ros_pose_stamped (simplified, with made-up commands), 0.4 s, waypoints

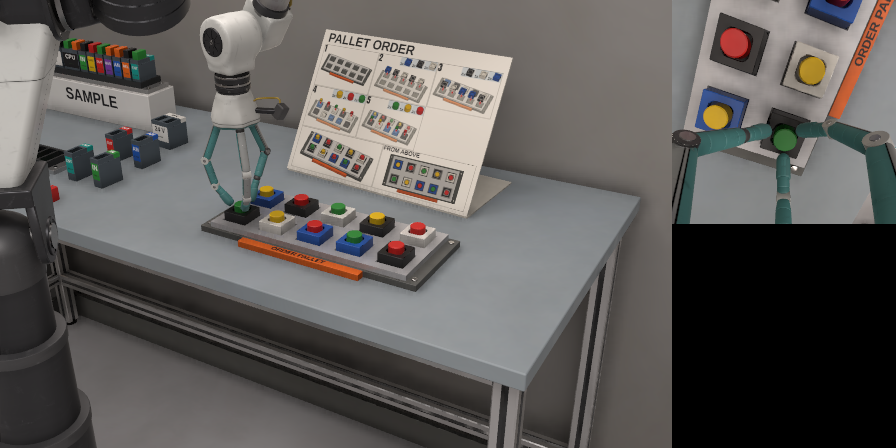R 430 -291 55, 0 0 -100, -67 75 0, 31, tips 0 -22 199, 19 11 199, -19 10 199. Base. Camera -913 -324 675, 89 -9 -45, -11 -99 -2
pose: {position: {x: 0.4296, y: -0.2908, z: 0.0553}, orientation: {x: 0.357, y: -0.934, z: -0.002, w: 0.001}}
gripper: {position: 0.0306}
thumb: {thumb_x: 0.0000, thumb_y: -0.0217, thumb_z: 0.1992}
index: {index_x: 0.0190, index_y: 0.0106, index_z: 0.1989}
middle: {middle_x: -0.0191, middle_y: 0.0101, middle_z: 0.1994}
base: {forward: 0.0000, left: 0.0000, turn_left: 0.000}

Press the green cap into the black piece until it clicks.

pose: {position: {x: 0.4629, y: -0.2834, z: 0.0623}, orientation: {x: 0.357, y: -0.934, z: -0.002, w: 0.001}}
gripper: {position: 0.0564}
thumb: {thumb_x: 0.0000, thumb_y: -0.0347, thumb_z: 0.1992}
index: {index_x: 0.0300, index_y: 0.0176, index_z: 0.1989}
middle: {middle_x: -0.0301, middle_y: 0.0171, middle_z: 0.1994}
base: {forward: 0.0000, left: -0.0001, turn_left: 0.000}
